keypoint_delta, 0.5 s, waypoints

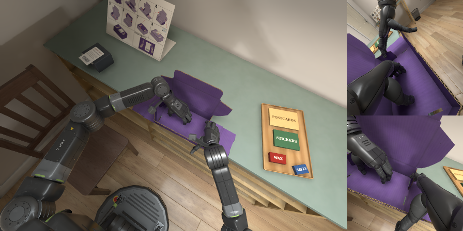R 158 758 225, -30 94 14, 50 3 86, 96, tips 15 -36 106, 22 131 106, 2 131 108, -12 131 104, -31 125 83. L 58 784 331, 0 100 1, -88 0 47, 74, tips 13 -6 125, 21 -92 126, 4 -97 125, -12 -94 122, -28 -95 107. Base. Camera 1602, 5 91 40, 100 -5 0

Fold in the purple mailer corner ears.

R460522499528523546558483523t500500500i498497501m505497501r500500500l500501500 L497514502494500500502501496t502503500i500500500m500500500r500500500l500500500 B500500500
